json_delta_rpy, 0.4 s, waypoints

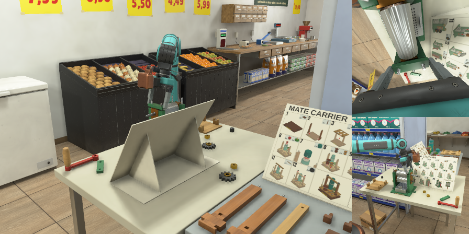R 667 -360 1028, 10 -26 -96, 94 35 0, 92. Base. Camera 1889 -863 1401, -85 42 -31, 44 90 0

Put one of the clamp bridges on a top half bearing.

{"arm": {"position": {"x": -0.4, "y": 0.5, "z": -4.2}, "rotation": {"roll": 0.1, "pitch": 0.1, "yaw": 0.1}, "grip": 0.74}, "base": {"forward": 0.0, "left": 0.1, "turn_left": 0.0}}
